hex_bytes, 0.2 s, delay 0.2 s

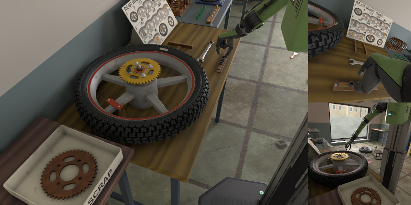R 297 708 1050, -10 99 -13, -66 3 75, 15, tips 14 26 124, 15 68 126, 7 44 74, -10 40 66. Base. Camera 777, -4 70 71, 100 6 0

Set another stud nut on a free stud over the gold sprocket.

7FA7F9808800800800D84800800800800800800800800800800800800800800800
